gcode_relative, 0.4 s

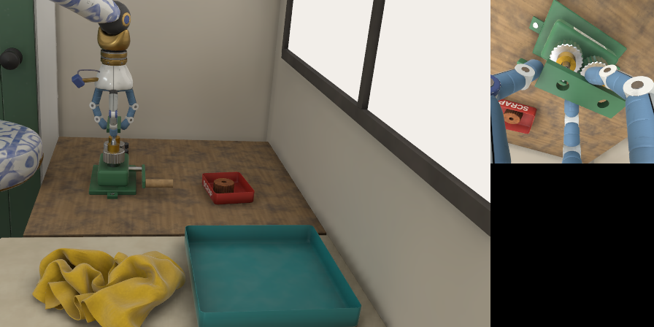R 400 15 152, 1 0 -100, -1 100 0, 45, tips 0 -43 146, 22 12 146, -21 11 146. Base. Camera 444 -1360 586, 19 92 -35, 98 -17 8

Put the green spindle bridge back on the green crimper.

G91 G1 X0.2 Y0.6 Z-7.5 A0.0 B0.0 C0.0 S29.8
M100 (middle) 1.1 0.5 0.8
